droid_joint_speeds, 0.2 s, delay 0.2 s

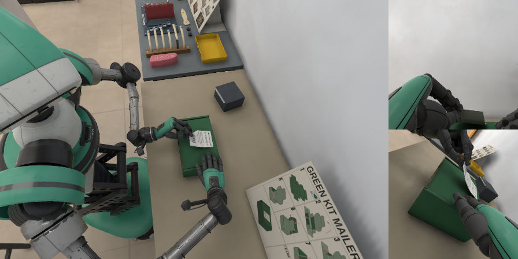R joints 50 54 -46 94 104 -66 -61, 504 -170 844, 4 19 -98, 14 97 19, 31, tips 55 104 74, 27 144 96, 4 156 99, -18 146 96, -40 123 85. L joints 53 35 -93 124 -56 -92 120, 464 6 931, 87 -29 -40, -49 -38 -79, 0, tips 15 -42 124, 24 -51 126, 5 -50 123, -10 -43 56, -22 -42 51. Torso joints 220. Base. Camera 392 -381 1645, 12 49 -86, 98 -20 2

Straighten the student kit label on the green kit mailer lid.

[0.00, 0.00, 0.00, 0.00, 0.00, 0.00, 0.00, 0.70, 0.000, 0.000, 0.000, 0.000, 0.000, 0.000, -0.001, -0.004, 0.008, 0.000, 0.000, 0.000, 0.000, 0.000, 0.000, 0.11, 0.01, 0.13, 0.09, 0.18, 0.03, -0.12, 1.00, 0.000, 0.000, 0.000, 0.000, 0.000, 0.000, 0.000, 0.000, 0.000, 0.000, 0.000, 0.000, 0.000, 0.000, 0.000, 0.000, 0.000, 0.000, 0.00]
